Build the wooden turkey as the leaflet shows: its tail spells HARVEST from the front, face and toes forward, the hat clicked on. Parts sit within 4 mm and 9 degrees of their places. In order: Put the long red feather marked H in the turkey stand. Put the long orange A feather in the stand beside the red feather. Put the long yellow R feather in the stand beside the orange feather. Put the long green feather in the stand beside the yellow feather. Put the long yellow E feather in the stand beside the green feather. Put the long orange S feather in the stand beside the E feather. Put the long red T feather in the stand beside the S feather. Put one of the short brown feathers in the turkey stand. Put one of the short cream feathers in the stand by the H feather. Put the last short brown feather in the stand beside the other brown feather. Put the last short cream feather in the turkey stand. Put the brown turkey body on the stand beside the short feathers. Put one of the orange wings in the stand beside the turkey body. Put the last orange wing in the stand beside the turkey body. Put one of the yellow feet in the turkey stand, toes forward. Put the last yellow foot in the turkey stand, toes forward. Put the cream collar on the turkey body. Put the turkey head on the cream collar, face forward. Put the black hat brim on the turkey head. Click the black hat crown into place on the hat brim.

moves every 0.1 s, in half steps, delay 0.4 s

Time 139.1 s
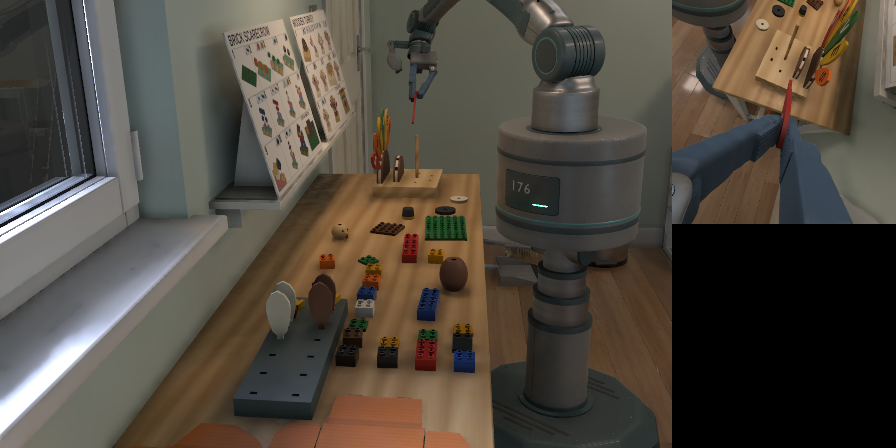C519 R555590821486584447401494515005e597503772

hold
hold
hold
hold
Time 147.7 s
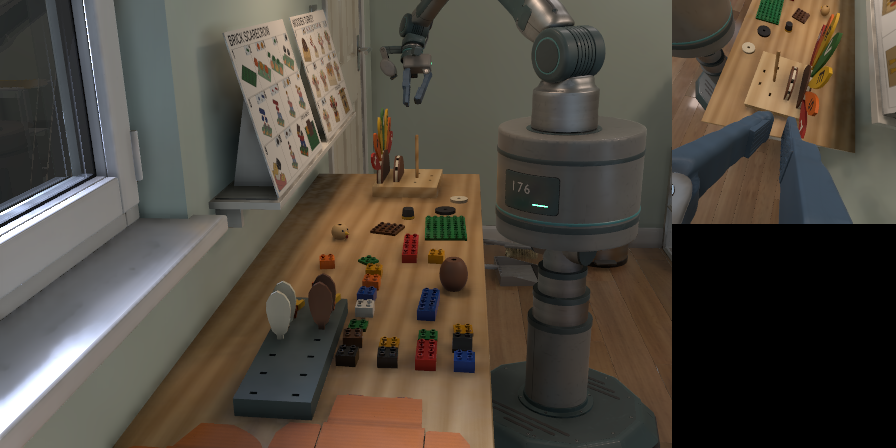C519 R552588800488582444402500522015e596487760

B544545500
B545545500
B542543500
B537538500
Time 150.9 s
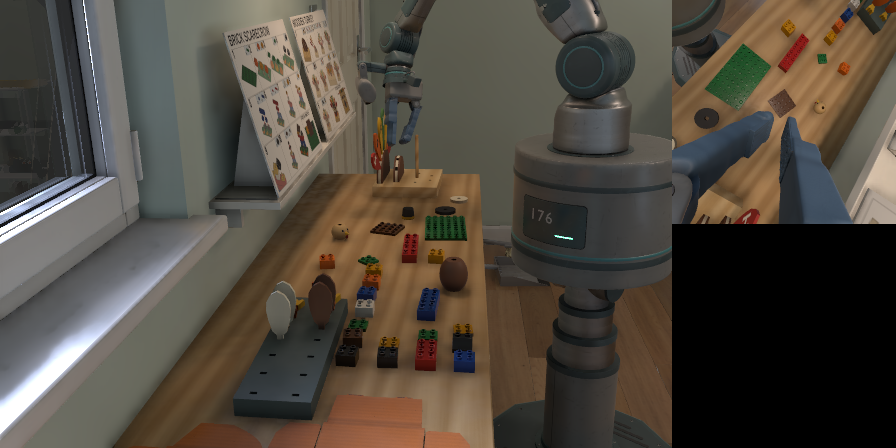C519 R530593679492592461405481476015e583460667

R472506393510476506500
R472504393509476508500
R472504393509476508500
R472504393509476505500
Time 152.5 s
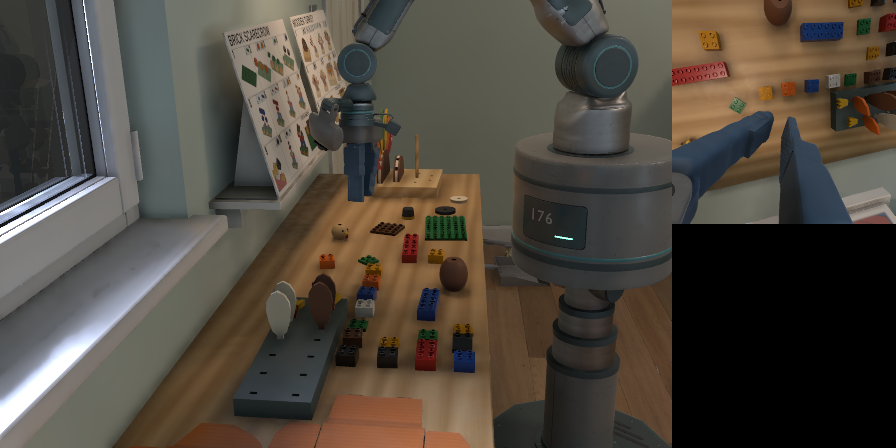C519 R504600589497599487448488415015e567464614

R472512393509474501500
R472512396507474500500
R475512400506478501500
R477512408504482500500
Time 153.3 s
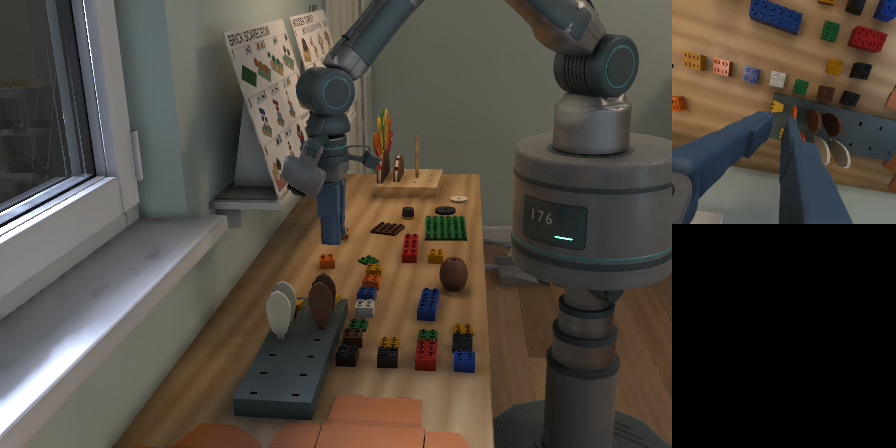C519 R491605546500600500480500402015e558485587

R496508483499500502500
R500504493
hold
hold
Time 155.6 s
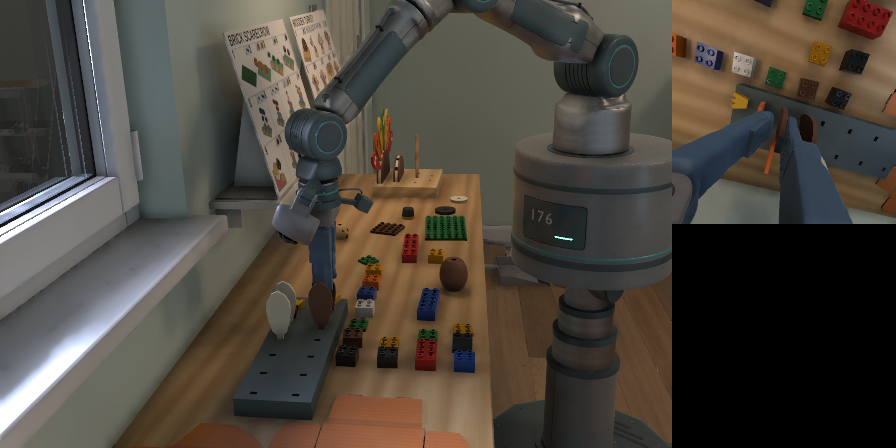C519 R488619536500600500484500401015e554499579

R502498501500500500485
hold
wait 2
R502496501
hold
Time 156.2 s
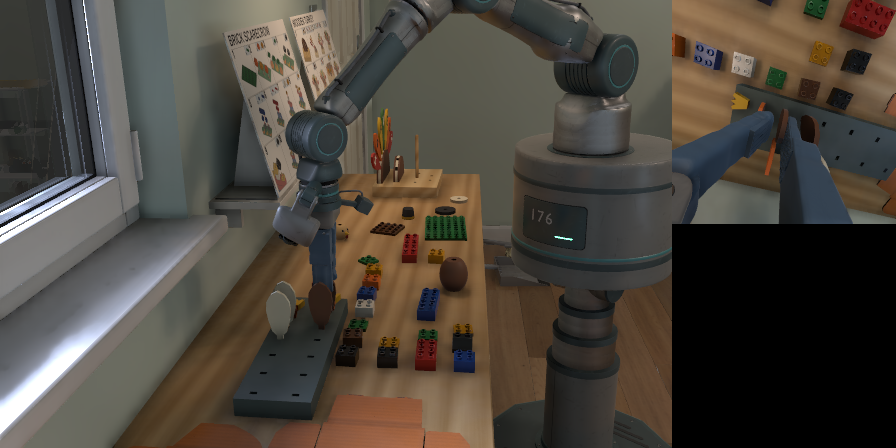C519 R488620536500600500484500401013e553499579

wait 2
R502488501
R503476502
R503464502
R503456502
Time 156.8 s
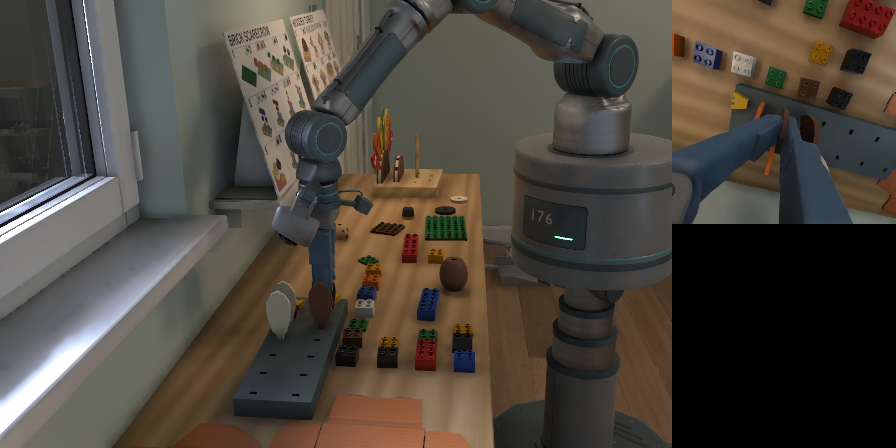C519 R488620536500600500484500401005e553499579

R501442503
R503430507
R508426521
R514430539
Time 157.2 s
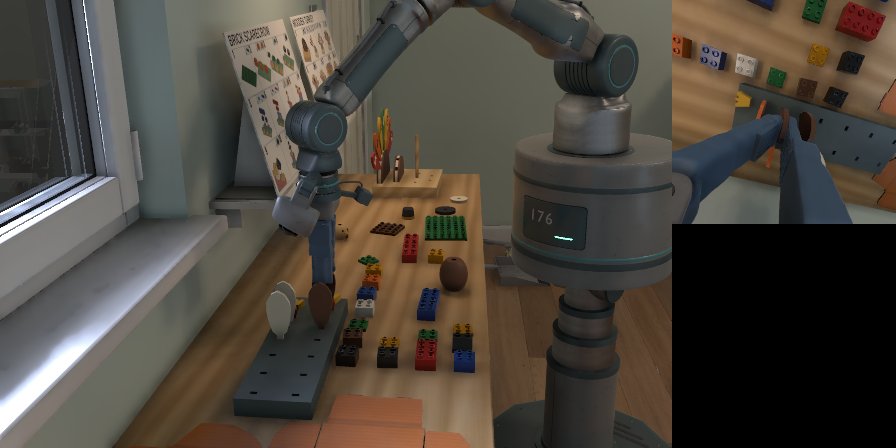C519 R488614536499600500484500401005e555495580

R518438563501504498500
R523448582503508499500
R528460597506516499500
R529472605508524498500
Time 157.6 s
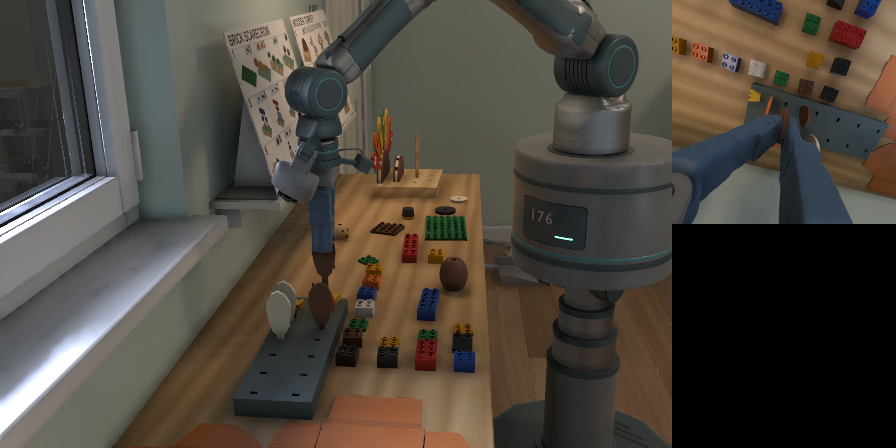C519 R490599540499600500484500401005e559485584

R529482609508530498500
R531488610510532499500
R533492611510534499500
R531496610512534500500
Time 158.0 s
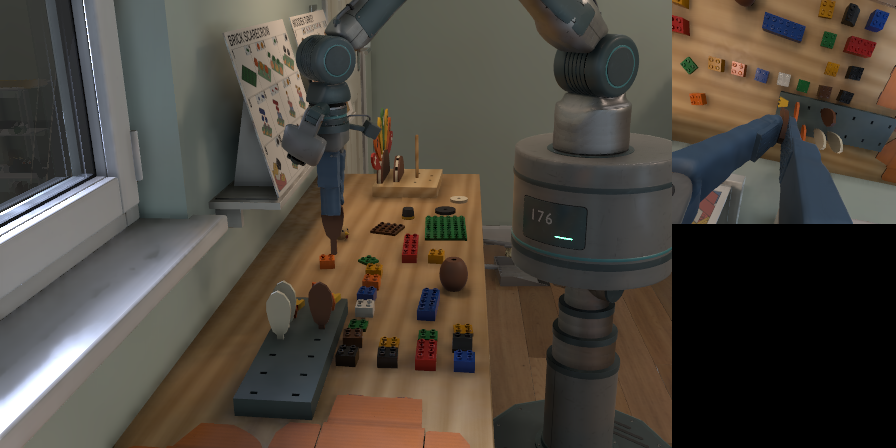C519 R495591559500600503473502404005e564473595

R531500610511534502500
R531502610511534502500
R531502610511534502500
R531502610511534502500
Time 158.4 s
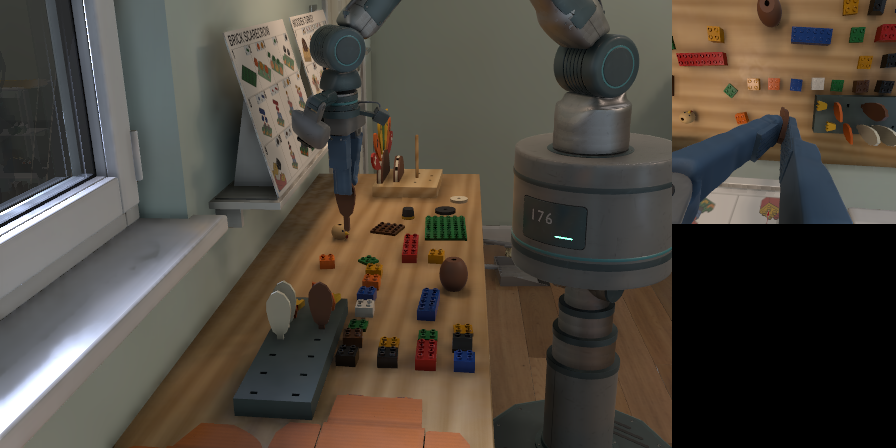C519 R500590582501600508451508413005e569465605

R528502611510534504500
R530502612511534505500
R529502609511532505500
R529502609511532505500
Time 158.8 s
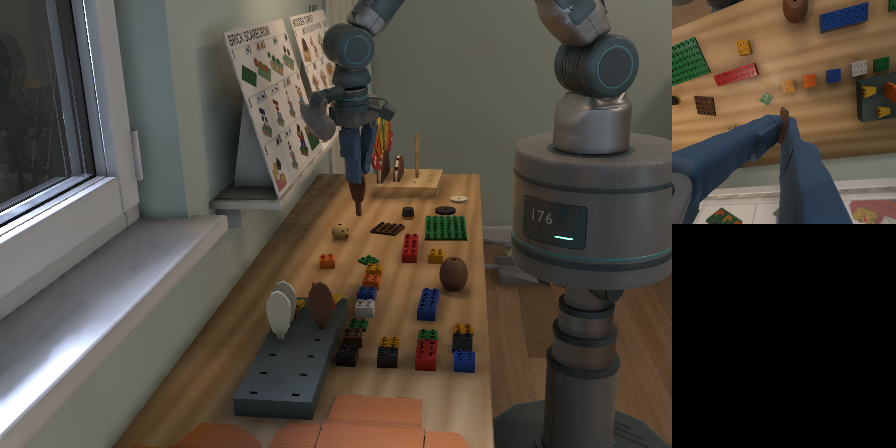C519 R506590605502599514432512428005e572461614

R528502611511534505500
R529500614511534505500
R527500613513534506500
R525500612512532507500
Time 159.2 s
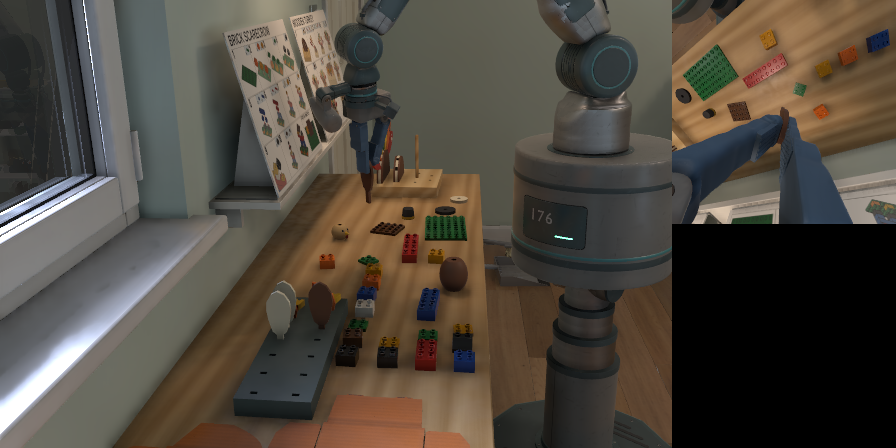C519 R512591628503598519416513447005e574458623

R525500612512532507500
R525498612512532507500
R525498612514534508500
R525498612514534508500
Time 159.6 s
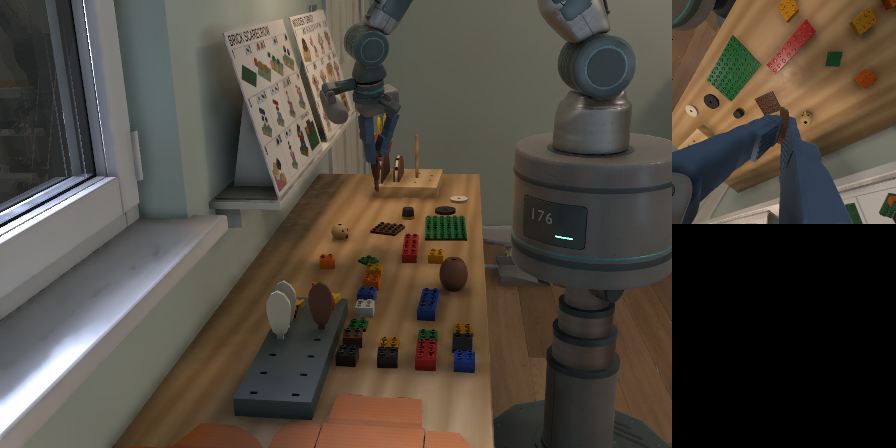C519 R517592651505597525406512470005e576456633

R525498612514532508500
R523498612511530509500
R523498612511530509500
R522496614511528509500
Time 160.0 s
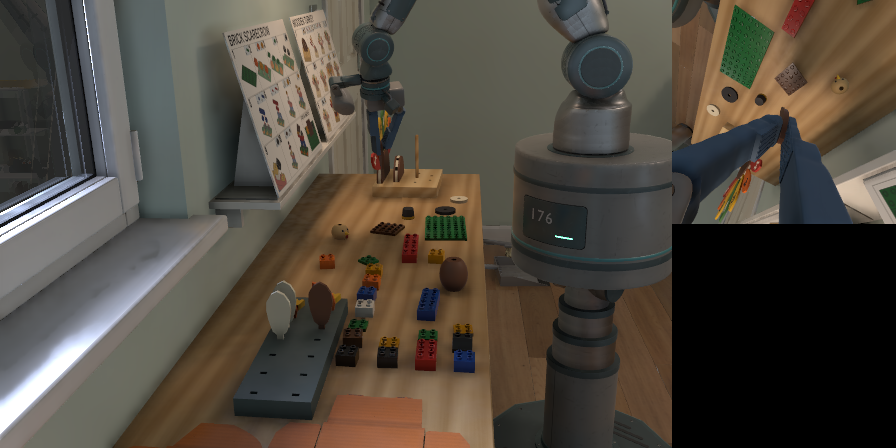C519 R523592674506595530401508494005e577456642

R522496614510520506500
R523498612507512504500
R523498612
R521498611
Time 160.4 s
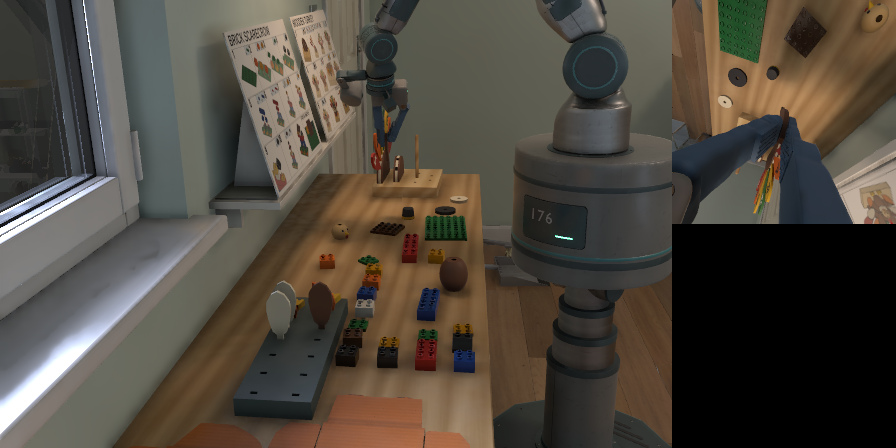C519 R527592697507593535401502515005e578458652

R521502611
R518506608
R518508598
R517508583
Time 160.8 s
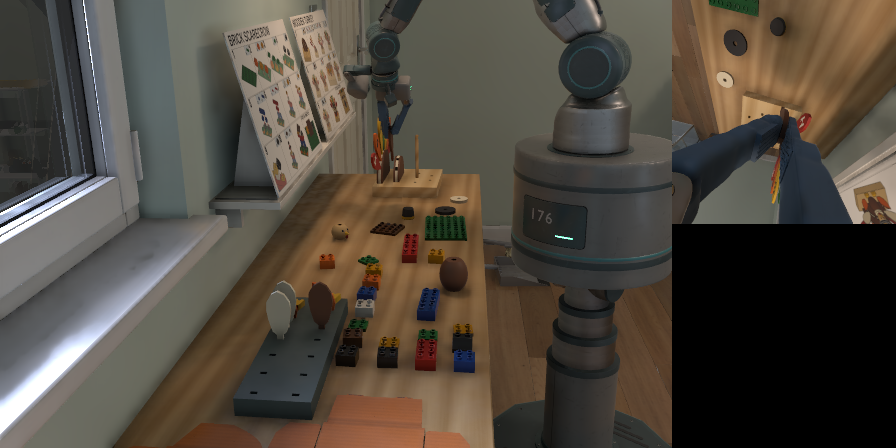C519 R532592720507593536402500521005e579460663

R514510565
R510512548
R506512532
R505510519
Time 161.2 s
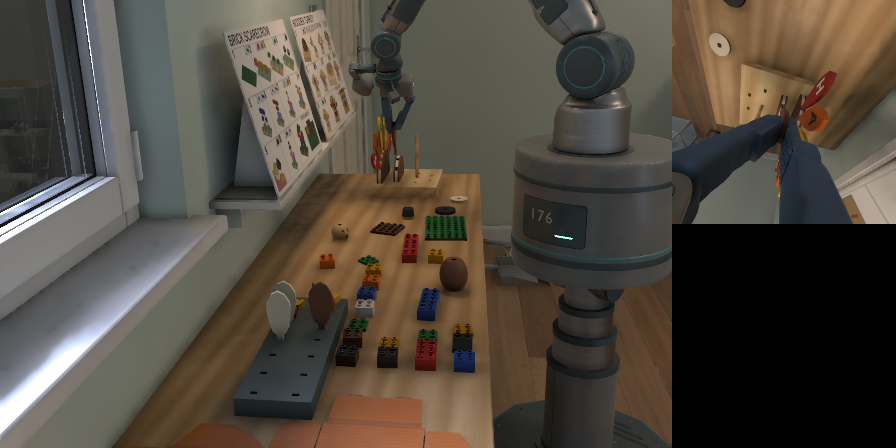C519 R535594740508593536402500521005e580465674

hold
R502500501
hold
hold
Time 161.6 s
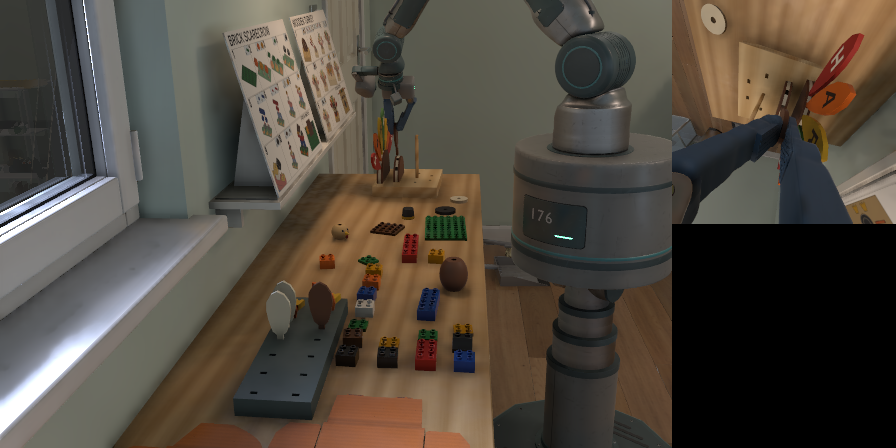C519 R537597748508593537402500521005e579468678

hold
hold
R501498498
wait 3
R503504499
R502508501
R503512502
R504512505
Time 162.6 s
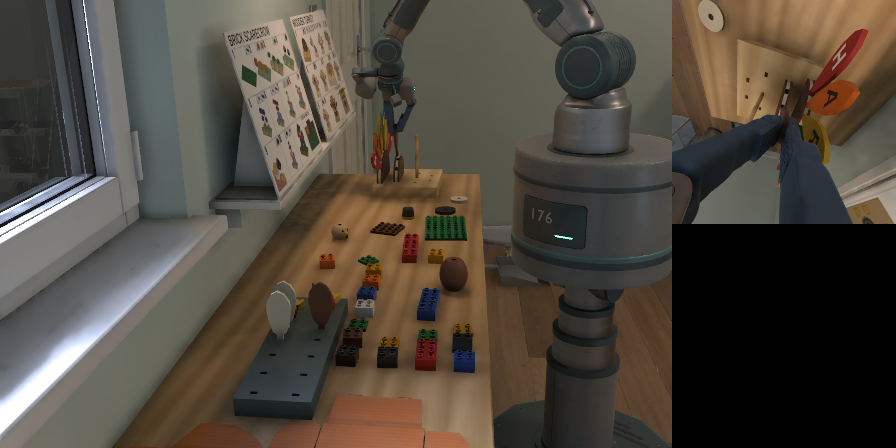C519 R536597748507593537402500521005e579468679

R506514506
R505514508
R503518507499500502500
R503520507
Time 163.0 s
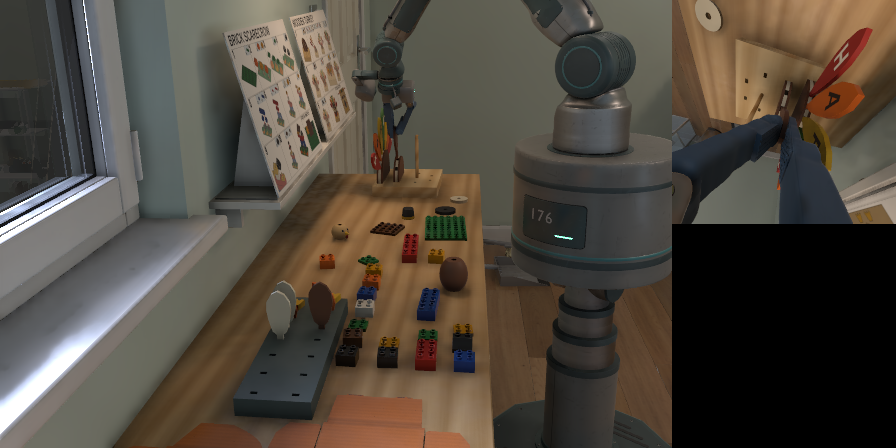C519 R537600749507593537402500521005e578470680

R503516507
R502510504
R502504501
hold
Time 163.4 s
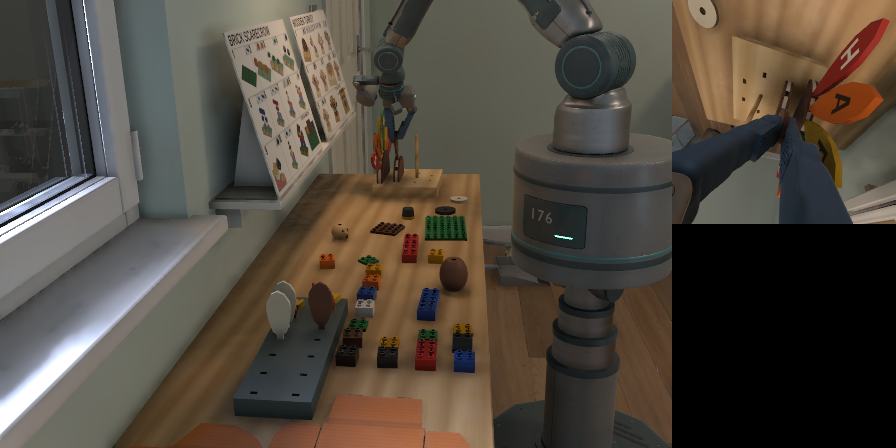C519 R537604751507593537402499521005e577472682

hold
R503500499500500500510
R503500499500500500506
hold
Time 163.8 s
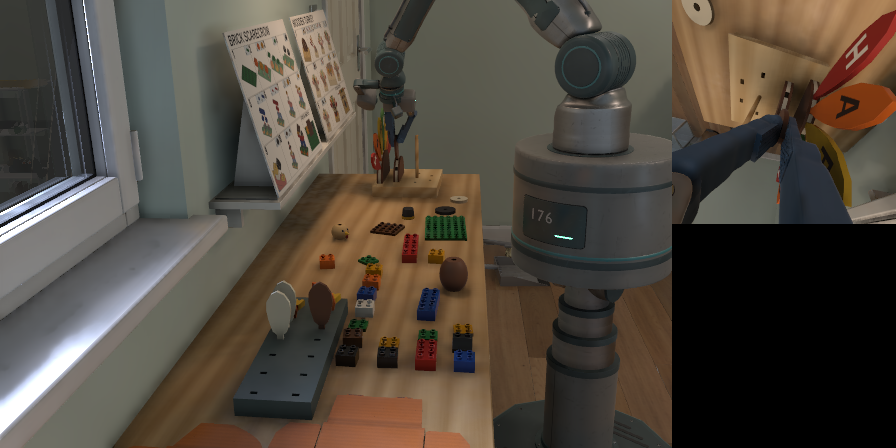C519 R537606751507593537402499521005e577473683

hold
hold
hold
hold
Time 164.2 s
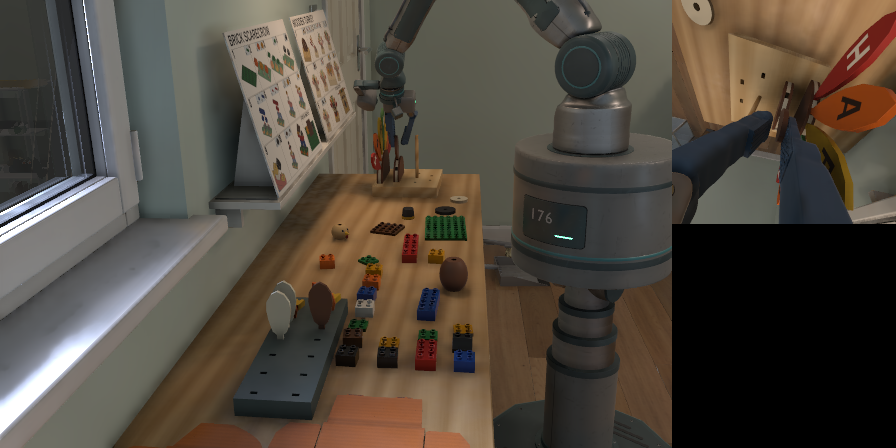C519 R537606751507593537402499520016e577474683

hold
R499488497
R497480493
R496470488
R498464485
R496458476
R493458465
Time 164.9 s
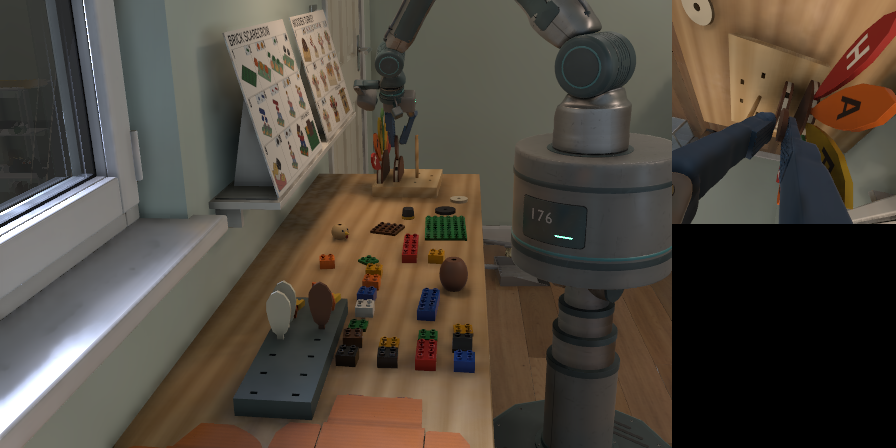C519 R537605751507593537402499521012e577473682

R487464441
R479472419
R475478403
R473484394
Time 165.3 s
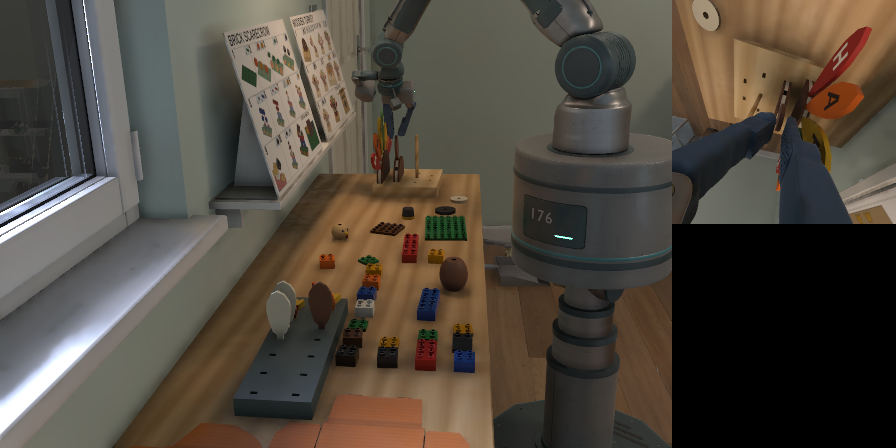C519 R536597747507593537402499520012e579467677

R473490392
R471494391
R471498391
R471498391498498499500
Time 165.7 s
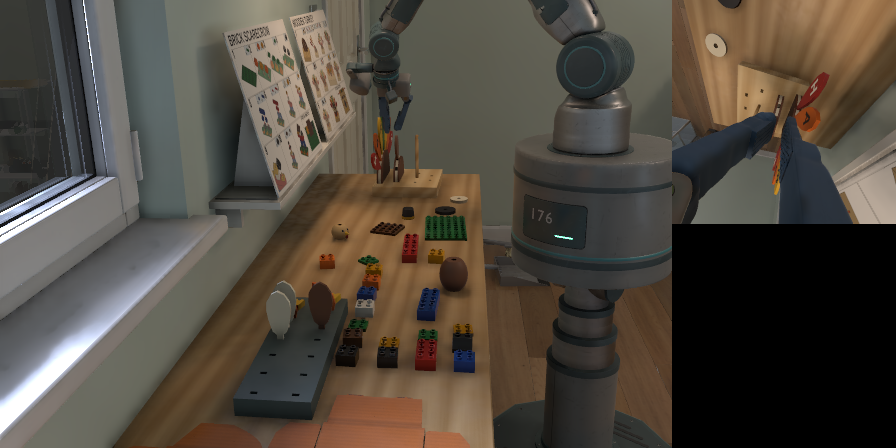C519 R531592730507592537402499520012e579462666

R471500391497492498500
R474502390493484496503
R472502389491478495500
R471502391490474494500
